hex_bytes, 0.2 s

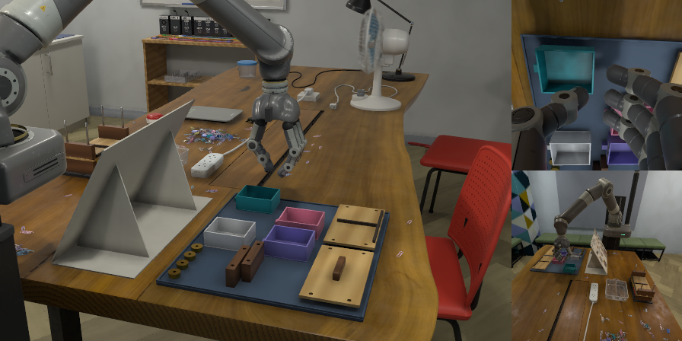R 53 482 1333, 4 100 -2, 95 -4 -31, 17, tips 0 -22 176, 30 19 178, 0 19 178, -30 20 178. Base. Camera 609, 0 35 94, 100 0 0

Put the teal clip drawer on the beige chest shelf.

7F97F091B7FC7F07FCE1B800800800800800800800800800800800800800800800
